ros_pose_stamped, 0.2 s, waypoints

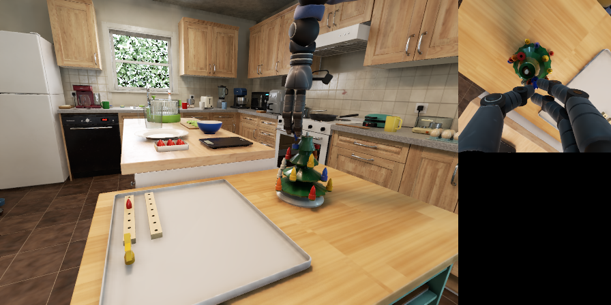R 694 -326 226, -1 -3 -100, -30 95 -2, 0, tips 0 -11 176, 15 13 178, -15 3 176. Base. Camera 370 261 318, 69 -67 -26, -69 -72 3
pose: {position: {x: 0.6945, y: -0.3262, z: 0.2257}, orientation: {x: 0.153, y: -0.988, z: 0.013, w: 0.006}}
gripper: {position: 0.0000}
thumb: {thumb_x: 0.0000, thumb_y: -0.0112, thumb_z: 0.1762}
index: {index_x: 0.0152, index_y: 0.0129, index_z: 0.1784}
middle: {middle_x: -0.0152, middle_y: 0.0032, middle_z: 0.1759}
base: {forward: 0.0000, left: 0.0000, turn_left: 0.000}

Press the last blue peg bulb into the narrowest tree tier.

pose: {position: {x: 0.6957, y: -0.3284, z: 0.2201}, orientation: {x: 0.153, y: -0.988, z: -0.009, w: 0.024}}
thumb: {thumb_x: 0.0000, thumb_y: -0.0034, thumb_z: 0.1731}
index: {index_x: 0.0152, index_y: 0.0000, index_z: 0.1725}
middle: {middle_x: -0.0152, middle_y: 0.0019, middle_z: 0.1755}
